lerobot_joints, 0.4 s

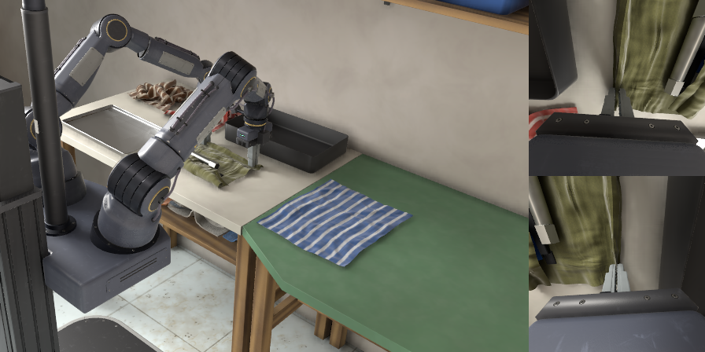R joints -9 55 5 70 -27 62 -64, 585 -107 15, 0 0 -100, 100 0 0, 2. L joints -8 56 9 68 -30 64 -61, 587 94 15, 0 0 -100, -100 0 0, 7. Torso joints 416. Base. Camera -753 -1172 919, 70 53 -49, 63 -77 7
{"right_j1.pos": -9.1, "right_j2.pos": 55.0, "right_j3.pos": 4.6, "right_j4.pos": 69.9, "right_j5.pos": -26.8, "right_j6.pos": 62.3, "right_j7.pos": -64.1, "right_grip.pos": 2, "left_j1.pos": -8.0, "left_j2.pos": 56.2, "left_j3.pos": 8.9, "left_j4.pos": 68.5, "left_j5.pos": -30.3, "left_j6.pos": 63.7, "left_j7.pos": -61.4, "left_grip.pos": 6, "t1.pos": 416.4, "forward.pos": 0.0, "left.pos": 0.0, "turn_left.pos": 0.0}

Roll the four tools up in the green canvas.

{"right_j1.pos": -9.9, "right_j2.pos": 50.9, "right_j3.pos": 5.1, "right_j4.pos": 72.5, "right_j5.pos": -26.5, "right_j6.pos": 63.4, "right_j7.pos": -63.7, "right_grip.pos": 4, "left_j1.pos": -9.0, "left_j2.pos": 52.0, "left_j3.pos": 9.1, "left_j4.pos": 71.7, "left_j5.pos": -29.9, "left_j6.pos": 64.7, "left_j7.pos": -60.2, "left_grip.pos": 6, "t1.pos": 416.8, "forward.pos": 0.0, "left.pos": -0.3, "turn_left.pos": 0.0}
